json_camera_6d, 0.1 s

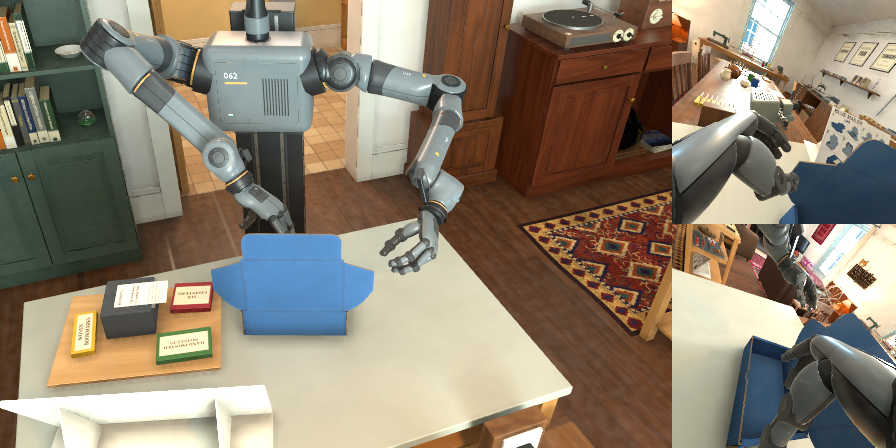R -149 27 1416, 1 83 56, 90 24 -37, 95, tips 16 -30 113, 29 102 125, 6 62 125, -17 101 121. L 119 72 1314, -84 54 -3, -36 -53 77, 31, tips 17 -23 123, 26 -71 125, 6 -71 124, -13 -40 66. Base. Camera 1829, 1 -81 -58
{"right": {"position": [-0.149, 0.027, 1.416], "rotation": [0.440, -0.510, 0.739, 0.898, 0.244, -0.366], "gripper": 0.095, "thumb": [0.016, -0.030, 0.113], "index": [0.029, 0.102, 0.125], "middle": [0.006, 0.062, 0.125], "ring": [-0.017, 0.101, 0.121]}, "left": {"position": [0.119, 0.072, 1.314], "rotation": [-0.399, -0.655, -0.641, -0.364, -0.528, 0.767], "gripper": 0.031, "thumb": [0.017, -0.023, 0.123], "index": [0.026, -0.071, 0.125], "middle": [0.006, -0.071, 0.124], "ring": [-0.013, -0.040, 0.066]}, "base": [0.000, 0.000, 0.000]}

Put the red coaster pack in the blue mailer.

{"right": {"position": [-0.118, 0.063, 1.413], "rotation": [0.315, -0.534, 0.785, 0.949, 0.164, -0.270], "gripper": 0.093, "thumb": [0.017, -0.030, 0.113], "index": [0.028, 0.102, 0.125], "middle": [0.006, 0.057, 0.125], "ring": [-0.017, 0.101, 0.121]}, "left": {"position": [0.119, 0.072, 1.314], "rotation": [-0.399, -0.656, -0.641, -0.364, -0.528, 0.767], "gripper": 0.032, "thumb": [0.017, -0.022, 0.123], "index": [0.025, -0.070, 0.125], "middle": [0.006, -0.070, 0.125], "ring": [-0.013, -0.040, 0.066]}, "base": [0.000, 0.000, 0.000]}
